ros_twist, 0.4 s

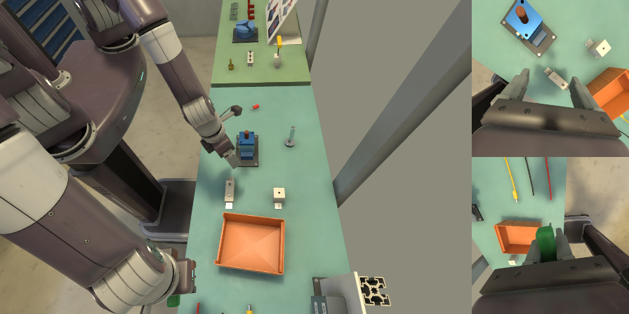R 336 -462 1093, 0 0 -100, -99 -13 0, 24. L 407 -99 1005, 23 8 -97, 53 -85 6, 80. Base. Camera 479 -482 1602, -7 53 -85, 100 4 -6

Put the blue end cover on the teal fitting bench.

right_twist: {linear: {x: 0.000, y: 0.000, z: 0.000}, angular: {x: 0.00, y: 0.00, z: 0.00}}
right_gripper: {position: 0.000}
left_twist: {linear: {x: 0.015, y: 0.103, z: 0.010}, angular: {x: 0.22, y: -0.50, z: -0.49}}
left_gripper: {position: 0.080}
cmd_vel: {linear: {x: 0.000, y: 0.000}, angular: {z: 0.000}}
